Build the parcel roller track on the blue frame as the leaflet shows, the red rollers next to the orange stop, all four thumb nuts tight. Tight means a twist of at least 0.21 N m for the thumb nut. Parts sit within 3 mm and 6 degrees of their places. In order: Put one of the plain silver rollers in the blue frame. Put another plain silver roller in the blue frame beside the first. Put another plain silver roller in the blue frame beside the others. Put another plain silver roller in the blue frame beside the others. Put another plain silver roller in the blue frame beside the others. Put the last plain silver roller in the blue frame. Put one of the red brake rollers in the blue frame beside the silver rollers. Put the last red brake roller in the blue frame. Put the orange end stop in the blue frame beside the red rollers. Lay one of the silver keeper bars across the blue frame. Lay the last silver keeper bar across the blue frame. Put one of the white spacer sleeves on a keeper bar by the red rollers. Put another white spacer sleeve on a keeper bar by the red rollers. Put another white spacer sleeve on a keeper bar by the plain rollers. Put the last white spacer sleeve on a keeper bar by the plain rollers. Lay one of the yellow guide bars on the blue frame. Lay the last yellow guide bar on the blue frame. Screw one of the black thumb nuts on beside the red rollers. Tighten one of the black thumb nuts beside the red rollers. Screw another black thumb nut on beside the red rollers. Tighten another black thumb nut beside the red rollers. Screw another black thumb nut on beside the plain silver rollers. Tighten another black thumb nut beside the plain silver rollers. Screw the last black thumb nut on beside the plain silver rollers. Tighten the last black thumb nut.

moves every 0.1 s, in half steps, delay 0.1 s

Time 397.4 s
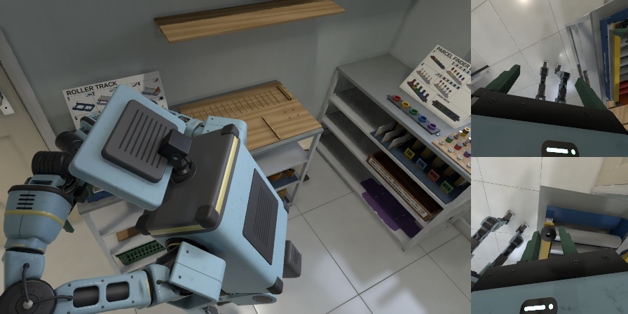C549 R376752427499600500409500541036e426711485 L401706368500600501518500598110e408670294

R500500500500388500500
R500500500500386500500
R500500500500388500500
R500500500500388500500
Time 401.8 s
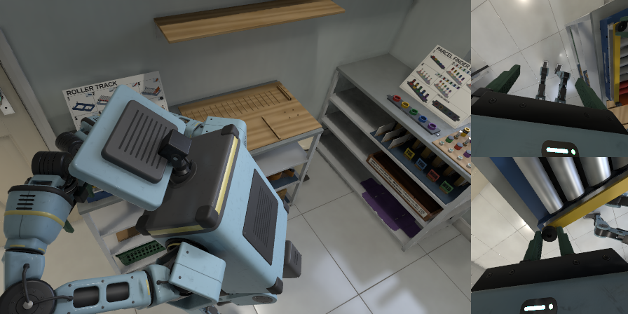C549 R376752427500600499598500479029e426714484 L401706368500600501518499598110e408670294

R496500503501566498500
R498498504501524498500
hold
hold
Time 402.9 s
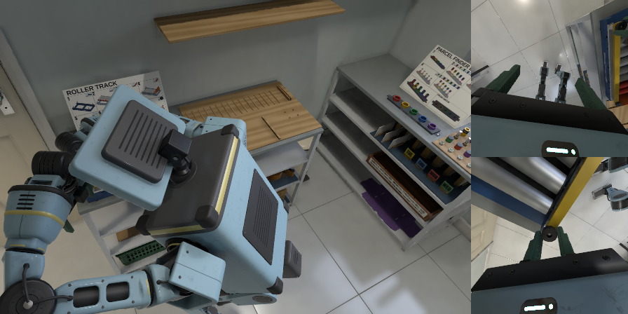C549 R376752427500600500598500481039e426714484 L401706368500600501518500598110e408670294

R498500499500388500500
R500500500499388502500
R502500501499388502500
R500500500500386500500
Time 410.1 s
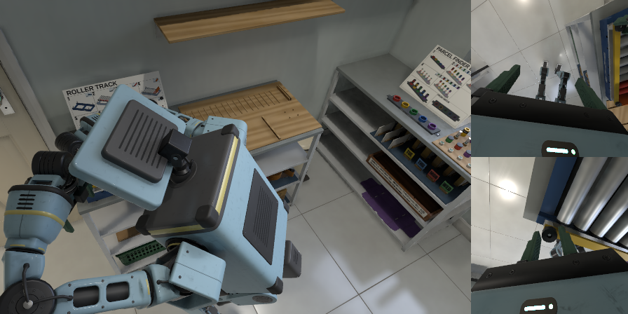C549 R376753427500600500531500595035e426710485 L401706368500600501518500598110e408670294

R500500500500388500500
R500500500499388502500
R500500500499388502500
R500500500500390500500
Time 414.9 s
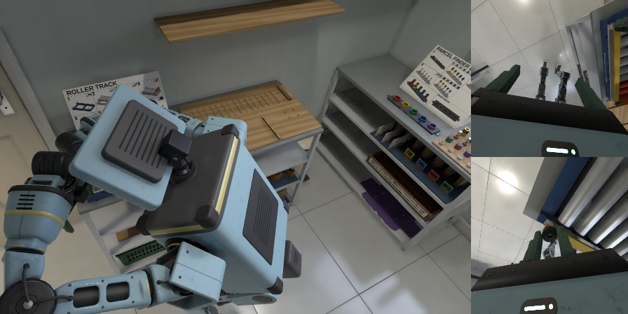C549 R375753427500600500545500589029e426710485 L401706368500600501518499598110e408670294

R502500501500508500500
hold
hold
R502500501500500500510
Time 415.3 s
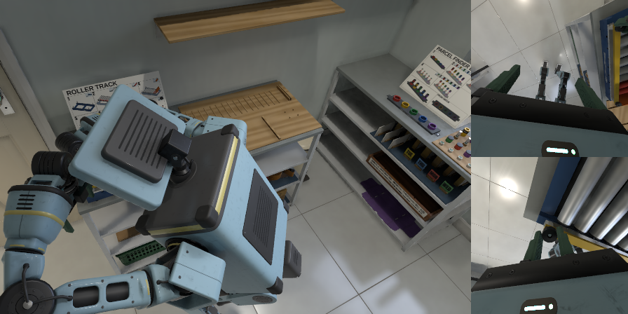C549 R375753427499600500546501589029e426710485 L401706368500600501518499598110e408670294

R502500501500500500508
hold
hold
R498498499
R500482500
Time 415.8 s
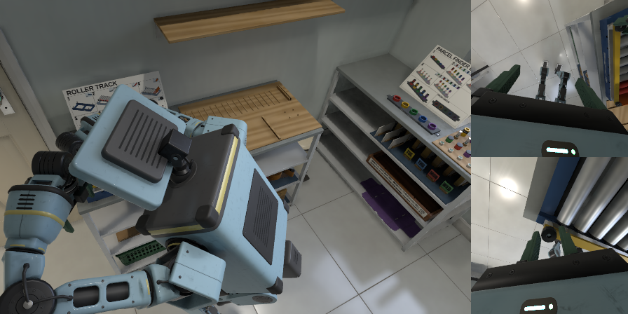C549 R376753427499600500546501589037e426710485 L401706368500600501518500598110e408670294

R502460501500500500533
R506434501e500450500
R517420502e505430504
R536412504e516418517
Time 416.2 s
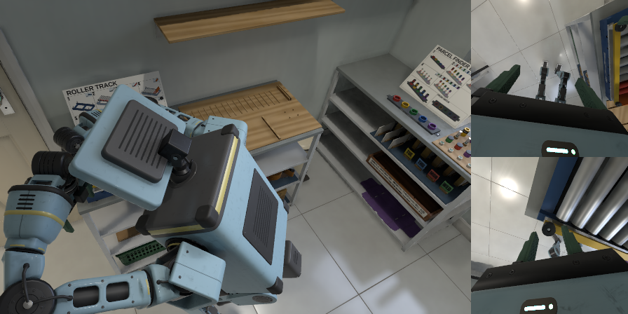C549 R377742428499600500546501589061e427701486 L401706368500600500518500598110e408670294

R552418508e525432526
R556430509e531436528
R549450509e525452521
R533466505e516470512
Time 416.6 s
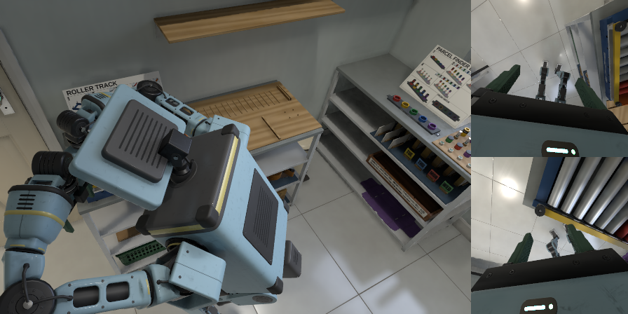C549 R387727429499600500546501589070e432687491 L401706368500600500518500598110e408670294

R517480502
R506494501
hold
hold
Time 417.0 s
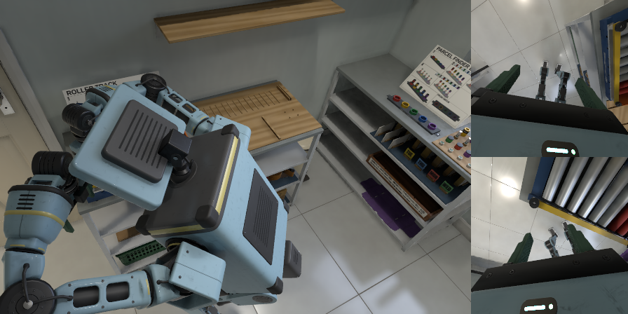C549 R391723430499600500546500589070e434686492 L401706368500600501518500598110e408670294

hold
R500500500
hold
hold
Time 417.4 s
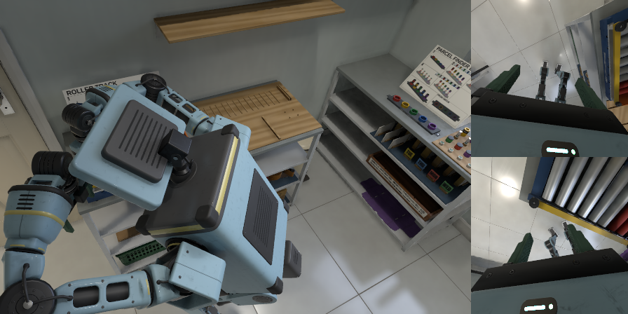C549 R391723430499600500546500589070e434686492 L401706368500600501518500598110e408670294

hold
hold
hold
hold
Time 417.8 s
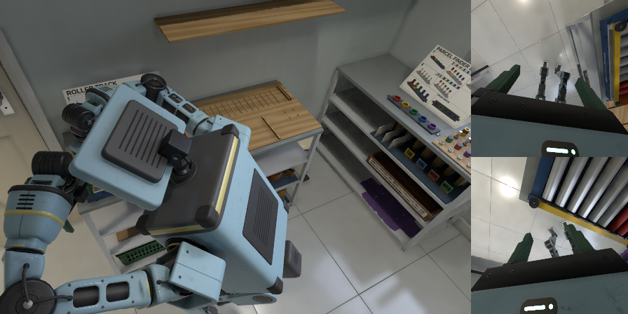C549 R391723430499600500546500589070e434686492 L401706368500600501518500598110e408670294

done
